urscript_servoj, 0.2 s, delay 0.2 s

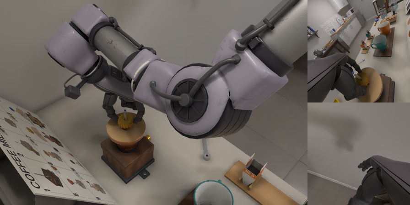R joints -43 117 121 20 -28 99, 487 -386 1170, 0 0 -100, 100 0 0, 96, tips 15 -12 123, 26 105 124, 5 106 125, -16 106 122, -40 102 103. L joints 8 34 81 66 -109 -118, 352 424 935, 2 0 -100, 48 88 0, 21, tips 15 -22 124, 23 -71 126, 5 -45 63, -12 -43 56, -28 -40 51. Torso joints 725. Base. Camera -80 621 1455, 60 -38 -70, -52 -85 2
servoj([-0.7432, 2.0403, 2.1133, 0.3541, -0.4861, 1.7300]) # right
rq_move(0) # right
set_thumb([0.015, -0.012, 0.123]) # right
set_index([0.026, 0.105, 0.124]) # right
set_middle([0.005, 0.106, 0.125]) # right
set_ring([-0.016, 0.106, 0.122]) # right
set_little([-0.040, 0.102, 0.103]) # right
servoj([0.1424, 0.5852, 1.4091, 1.1433, -1.9044, -2.0637]) # left
rq_move(198) # left
set_thumb([0.015, -0.022, 0.124]) # left
set_index([0.023, -0.071, 0.126]) # left
set_middle([0.005, -0.045, 0.063]) # left
set_ring([-0.012, -0.043, 0.056]) # left
set_little([-0.028, -0.040, 0.051]) # left
set_torso([0.725])
set_base([0.000, 0.000, 0.0000])

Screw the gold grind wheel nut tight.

servoj([-0.7428, 2.0380, 2.1138, 0.3548, -0.4856, 1.7281]) # right
servoj([0.0336, 0.6815, 1.4882, 1.3095, -1.6585, -1.7518]) # left
rq_move(189) # left
set_thumb([0.015, -0.019, 0.124]) # left
set_index([0.023, -0.074, 0.126]) # left
set_middle([0.005, -0.044, 0.063]) # left
set_ring([-0.012, -0.042, 0.056]) # left
set_little([-0.027, -0.040, 0.051]) # left
set_base([0.000, 0.000, -0.0002])
